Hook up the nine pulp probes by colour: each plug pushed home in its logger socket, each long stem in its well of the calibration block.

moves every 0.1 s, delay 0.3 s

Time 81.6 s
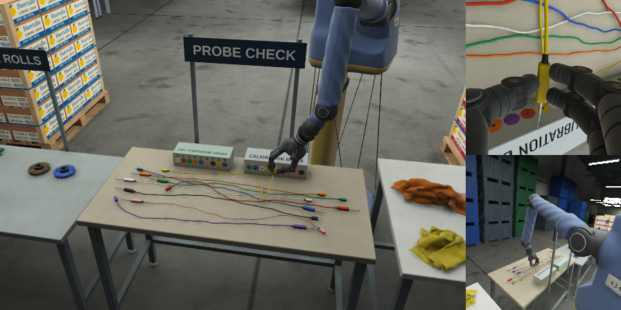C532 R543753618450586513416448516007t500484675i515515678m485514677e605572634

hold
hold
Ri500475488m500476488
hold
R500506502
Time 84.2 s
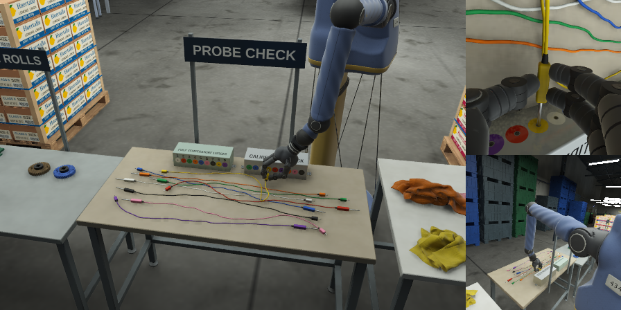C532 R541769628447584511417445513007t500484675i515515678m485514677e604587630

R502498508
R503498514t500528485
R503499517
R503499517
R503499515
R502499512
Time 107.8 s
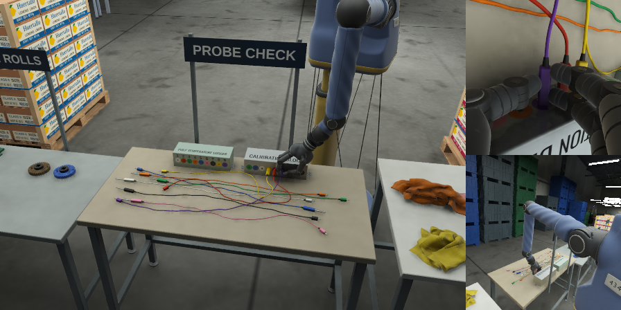C532 R558769633446584509418445516007t500486675i515516678m485516677e608585628

Rt500498500i500504500m500504500
Rt500498500
Rm500502500
R501497500t500497500m500500499
R503490497t500497500m500500499
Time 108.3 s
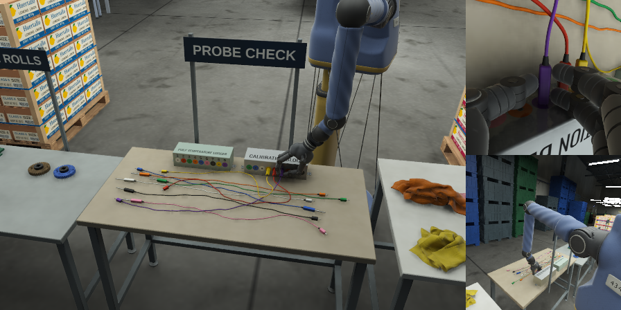C532 R558769633446584509418445516015t500482676i515520678m485520678e608586628

R506482494500500499500t500497500m500501500
R505477492499499496500t500498500m500501501e500479506
R503476490499497494500e500474508
R499475489499494490500e501469510
R496474489499492486500t500499500
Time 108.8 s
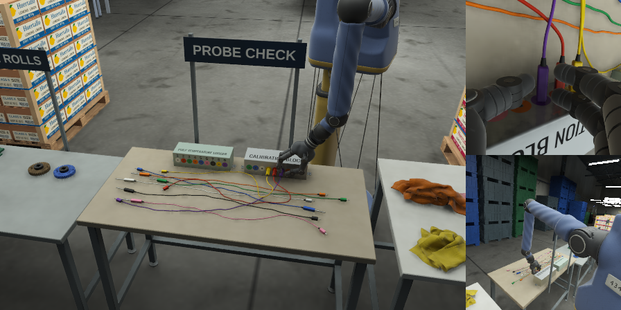C532 R560763630448585509416447516020t500478676i515521678m485521677e609579629

R493472489499491484500
R491472490499491484500
R490472492500491484500
R488472494500491484500
R487471495500491484500
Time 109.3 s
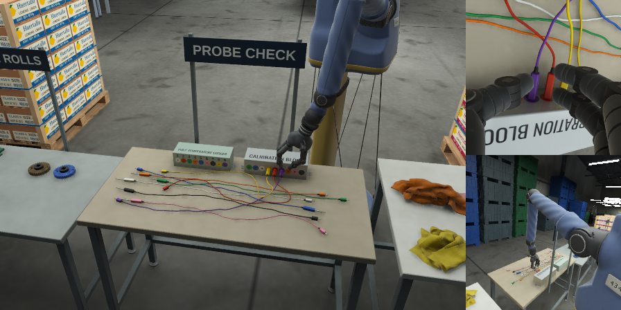C532 R558750624468595501405468503021t500477676i515521678m485521678e610559636

R487472496501491484500
R488477498501492487500
R491483499501495490500
R496491499500497494500
R499496500
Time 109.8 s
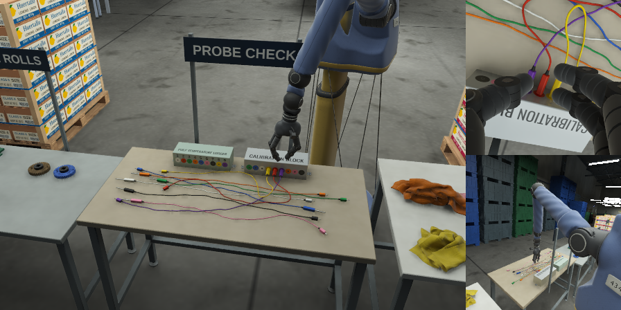C532 R553736621495600500401495487021t500477676i515521678m485521678e606550643

hold
hold
hold
B498500501
B496500502
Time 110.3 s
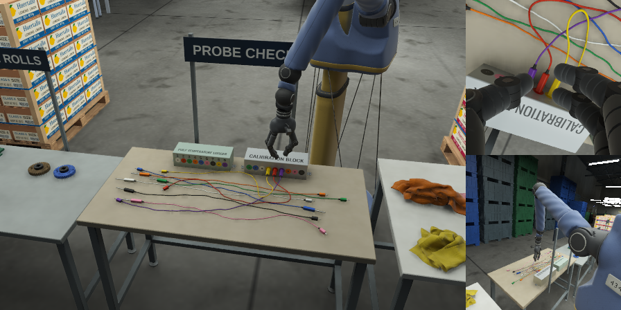C532 R552734620500600500401500484021t500477676i515521678m485521678e605550645

B493500503
B489501504
B485501505
B482500506
B479500507
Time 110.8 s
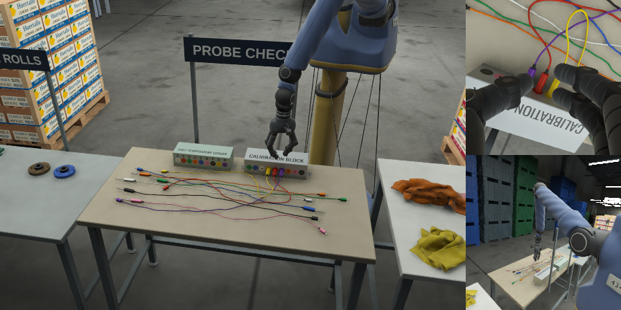C532 R551734620500600500401500484021t500477676i515521678m485521678e603550646

B476501508
B474501509
B471501510
B467501511
B464501512
